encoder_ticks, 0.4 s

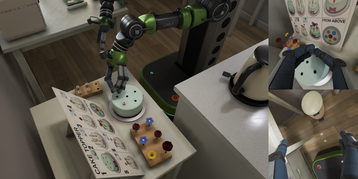R joints -3 -8 92 54 -54 90, 513 -112 27, 36 13 -92, -36 -89 -27, 126, tips 0 -75 146, 12 74 147, -12 74 147. L joints -10 4 91 -9 -56 104, 618 243 112, 47 66 -59, 43 -75 -50, 0, tips 0 9 144, 12 -5 144, -12 -11 146. Torso joints 560. Base. Camera 830 725 730, -34 -55 -77, -85 53 0
2016,1961,3098,2658,1436,3068,126,0,-75,146,12,74,147,-12,74,147,1932,2093,3079,1941,1413,3232,0,0,9,144,12,-5,144,-12,-11,146,560,0,0,2048

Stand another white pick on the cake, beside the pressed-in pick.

2016,1961,3098,2659,1435,3068,126,0,-75,146,12,74,147,-12,74,147,1931,2094,3065,1937,1420,3235,0,0,3,141,12,-5,143,-12,0,142,560,0,0,2048
